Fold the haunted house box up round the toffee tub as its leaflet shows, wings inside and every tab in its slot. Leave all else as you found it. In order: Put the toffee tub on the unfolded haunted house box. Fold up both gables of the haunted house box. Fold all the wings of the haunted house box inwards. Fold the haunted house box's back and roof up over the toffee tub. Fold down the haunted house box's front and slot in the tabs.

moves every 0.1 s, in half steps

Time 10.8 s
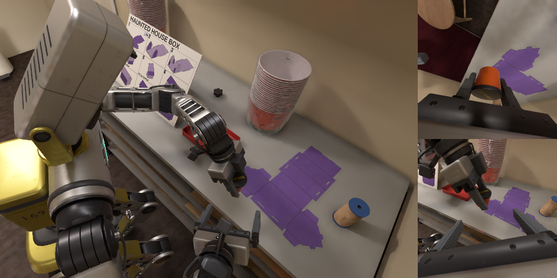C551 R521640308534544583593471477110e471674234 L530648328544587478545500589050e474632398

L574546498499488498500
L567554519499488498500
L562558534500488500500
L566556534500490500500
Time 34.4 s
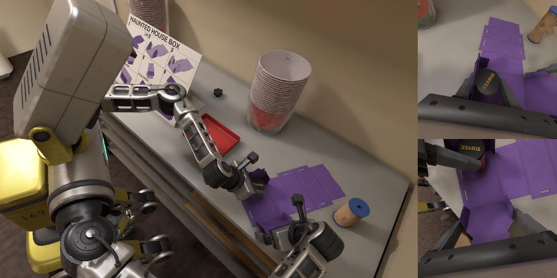C551 R557673307488592539596500529110e508635242 L548670342569569522530500405051e476626393

hold
hold
hold
hold
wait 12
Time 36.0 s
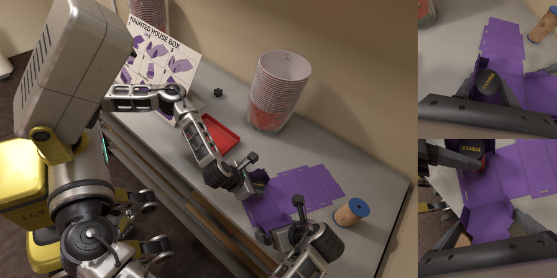C551 R557673307488591539596500529110e507635242 L548670342569569522530500405051e476626393

R508504490512498504500 L500500500499500498500
R517508482523496507500 L499498498501500497500
R530510488523496507500 L497496499503500493500
R540508503518494505500 L496494498504502488500
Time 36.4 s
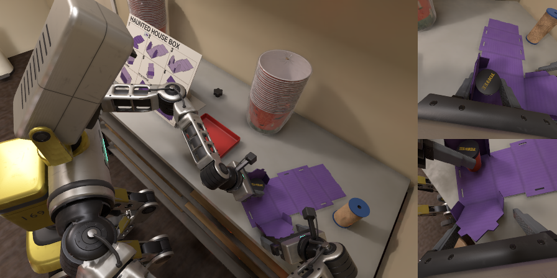C551 R561674305484585550595500531110e507637242 L548670342571567522530500405051e476626393

R548508519510492505500 L497494499504500488500
R553508528506494501500 L497494499504500488500
R555508531503494501500 L497494499504500488500
R552506529503494501500 L496494500504500488500
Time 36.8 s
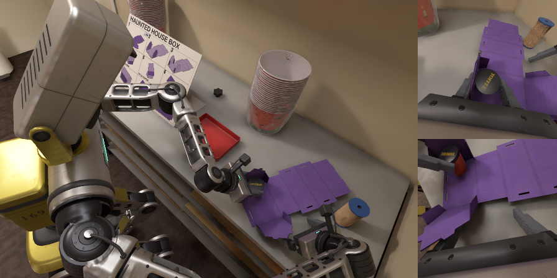C551 R573676311478581555593500537110e515637258 L547668341577559524530500404051e476625393

R531504526500492500500 L494494499503500486500
R507504519499492498500 L494492499505500485500
R495502522499490498500 L496496498504500491500
R493504526497486499500
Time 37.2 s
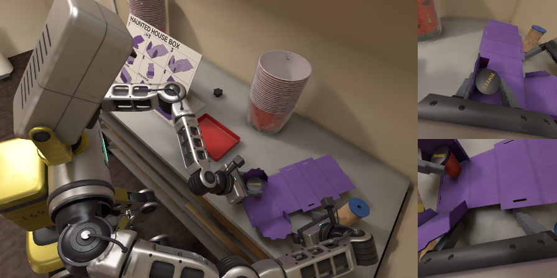C551 R574677316474581553590500544110e519634269 L546667341582552526530500404051e476625393

R493500519498490501500 L504506502496500509500
R495498503499496503500 L509514504492500524500
R497496495500498504500 L512520504492500529500
R495494496502496503495 L511522502493500526500
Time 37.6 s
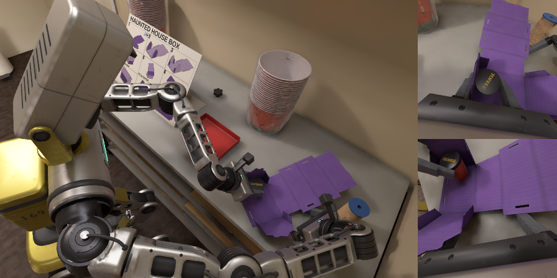C551 R573676317470580551588502548110e519633273 L548670342572566523530500405051e476625393

R492480491504486502500 L507518503494500516500
R489466486508476502491
R487466494510486501500
R485476502510502501500
